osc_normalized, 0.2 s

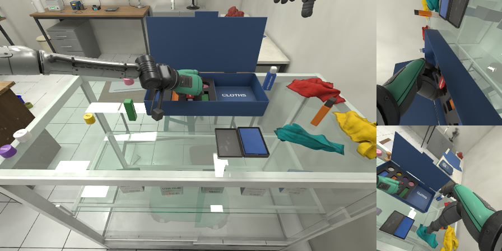R 488 -199 347, 0 0 -100, 100 0 0, 96, tips 15 -12 123, 21 106 124, 4 106 125, -13 107 122, -28 104 102. L 601 -9 60, 70 -1 -71, 1 100 0, 21, tips 15 -22 124, 15 -72 126, 6 -43 74, -10 -41 65, -21 -39 58. Base. Head 0 44. Camera 95 0 414, 70 0 -71, 0 -100 0

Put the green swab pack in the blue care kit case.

[0.000, 0.000, 0.000, 0.000, 0.000, 0.000, -1.00, 0.000, 0.000, 0.000, 0.000, 0.000, 0.000, 0.000, 0.000, 0.000, 0.000, 0.000, 0.000, 0.000, 0.000, 0.000, -0.005, 0.000, 0.010, 0.000, 0.000, 0.000, 0.57, 0.000, 0.000, 0.000, 0.000, 0.000, 0.000, 0.000, 0.000, 0.000, 0.000, 0.007, -0.001, 0.000, 0.000, 0.000, 0.000, 0.000, 0.000, 0.000, 0.000]
